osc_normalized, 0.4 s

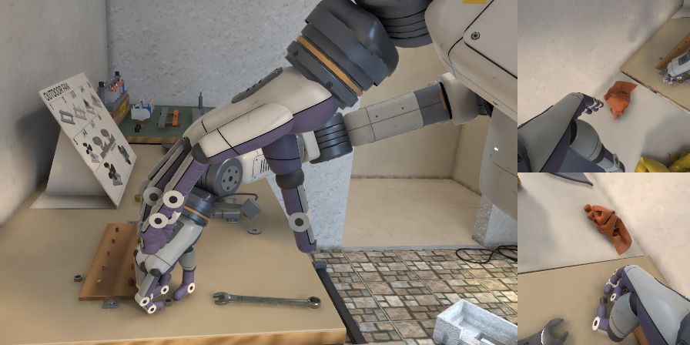R 650 47 -3, 1 0 -100, 66 75 0, 11, tips 17 29 107, 18 66 108, 6 43 74, -10 40 66, -22 40 59. L 544 315 257, 0 0 -100, -100 4 0, 96, tips 15 12 123, 21 -106 124, 4 -106 125, -13 -107 122, -28 -104 102. Base. Camera 534 639 414, -2 -95 -31, -100 0 6

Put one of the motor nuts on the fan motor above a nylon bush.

[-0.002, 0.002, -0.009, 0.000, 0.000, 0.000, 0.91, -0.002, 0.033, -0.001, 0.000, -0.033, -0.004, 0.000, 0.000, 0.000, 0.000, 0.000, 0.000, 0.000, 0.000, 0.000, 0.000, 0.000, 0.000, 0.000, 0.000, 0.000, -1.00, 0.000, 0.000, 0.000, 0.000, 0.000, 0.000, 0.000, 0.000, 0.000, 0.000, 0.000, 0.000, 0.000, 0.000, 0.000, 0.000, 0.000, 0.000]
